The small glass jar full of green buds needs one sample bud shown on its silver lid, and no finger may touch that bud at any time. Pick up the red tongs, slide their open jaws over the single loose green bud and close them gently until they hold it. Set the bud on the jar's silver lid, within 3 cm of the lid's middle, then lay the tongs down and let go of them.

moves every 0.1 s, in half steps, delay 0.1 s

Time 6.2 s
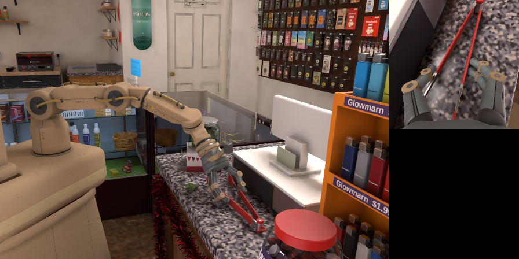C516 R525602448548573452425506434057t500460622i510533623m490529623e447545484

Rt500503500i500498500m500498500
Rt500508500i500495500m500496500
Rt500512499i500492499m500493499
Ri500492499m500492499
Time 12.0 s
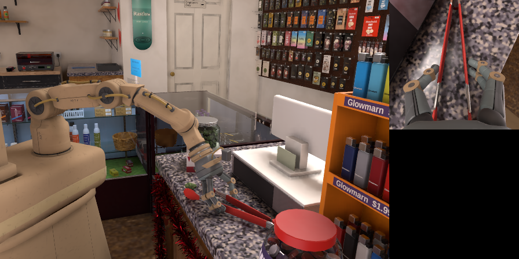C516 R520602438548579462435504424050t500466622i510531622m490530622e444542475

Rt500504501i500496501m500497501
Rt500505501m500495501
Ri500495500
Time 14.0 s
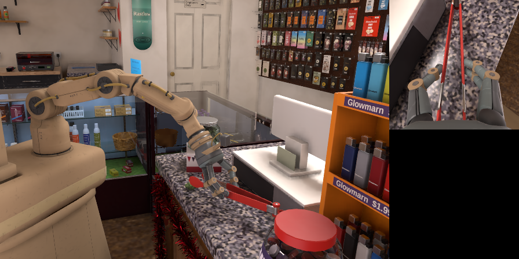C516 R521594439550576458432505427034t500474622i510523623m490523623e443535477

R493512507
R486524515498498501500
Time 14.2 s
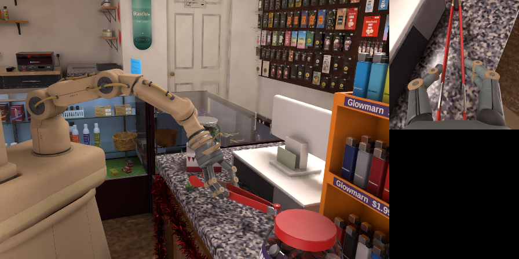C516 R521594439551576458432505427035t500474622i510523623m490523623e443535477

R481526521
R478522524500498500500
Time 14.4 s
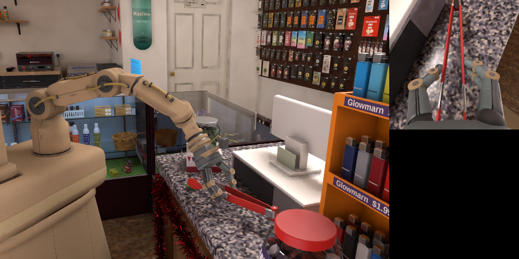C516 R520596440551576458432505426035t500474622i510523623m490523623e443534478

R479514522
R481508521
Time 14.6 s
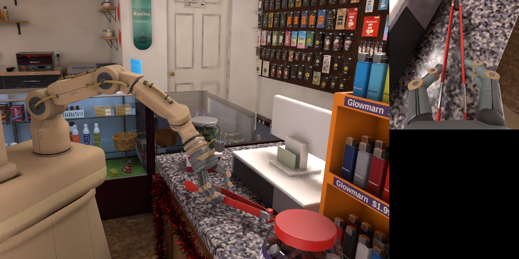C516 R517599442551575459433504426035t500474622i510523623m490523623e443532479

R489504515
hold
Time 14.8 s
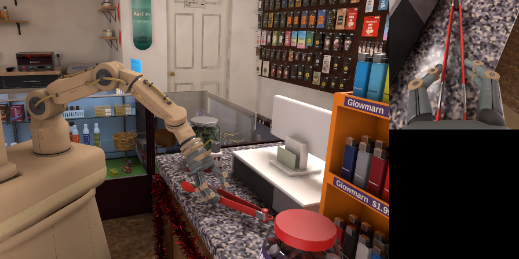C516 R515600444551575459433505426035t500474622i510523623m490523623e442530480

hold
hold
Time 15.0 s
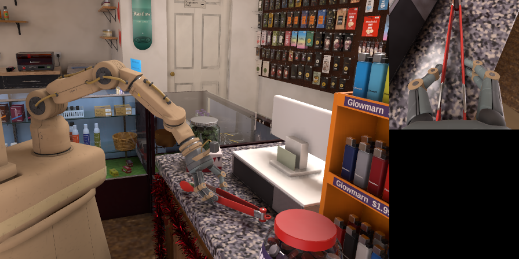C516 R515600445551576459433505426035t500474622i510523623m490523623e442530480

Rt500506499i500496499m500496499
Rt500510497i500493498m500493498
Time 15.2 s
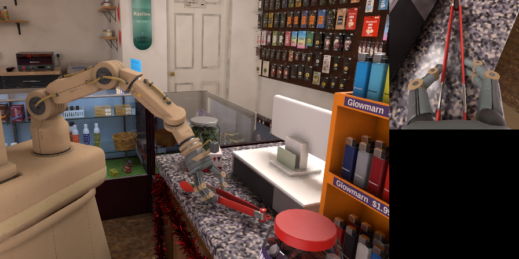C516 R515600445551576459433505426035t500474622i510523623m490523623e442530480

Rt500511497i500492498m500492498
Rt500510497i500491498m500491498
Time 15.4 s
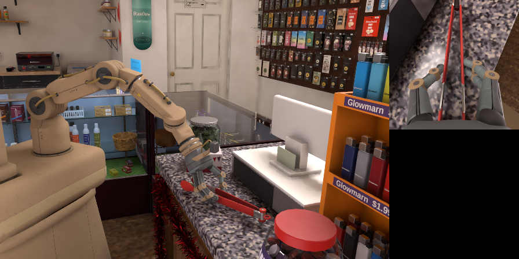C516 R515600445551576459433505426029t500478621i510521623m490521622e442530480

Ri500492498m500492498
Rt500507498i500492498m500492498
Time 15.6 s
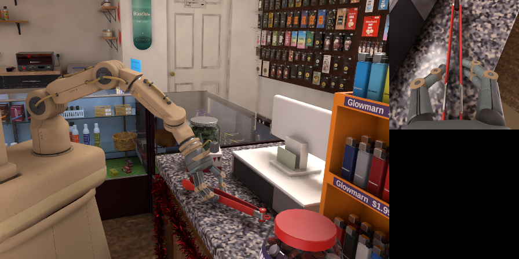C516 R515600445551576459433505426024t500481621i510519622m490519622e442530480

hold
hold
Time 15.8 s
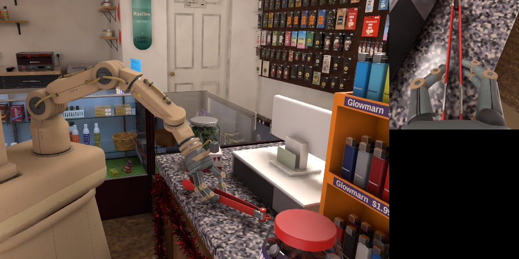C516 R515600445551576459433505426023t500481621i510518622m490518622e442530480

Rt500508498
hold
hold
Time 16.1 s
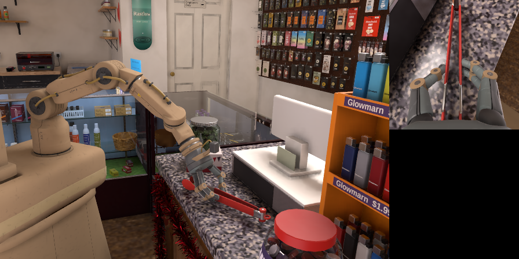C516 R515600445551576459433505426023t500480621i510518622m490518622e442530480

R500496503
R500486503
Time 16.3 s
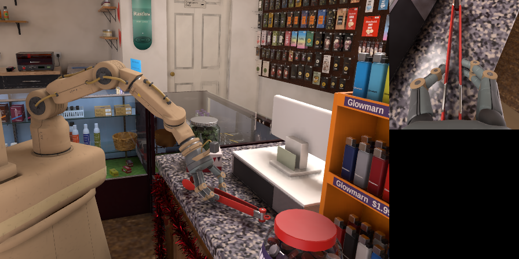C516 R515600445551576459433505426023t500480621i510518622m490518622e442530480

R500474503
R503460508
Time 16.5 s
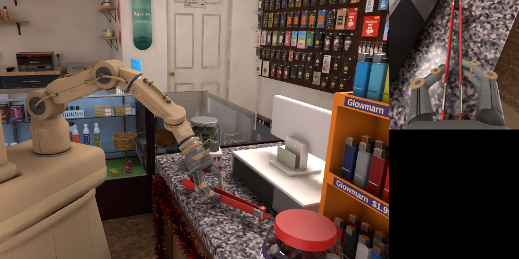C516 R515599445551576459433505426023t500480621i510518622m490518622e442529480

R507450513
R508450514
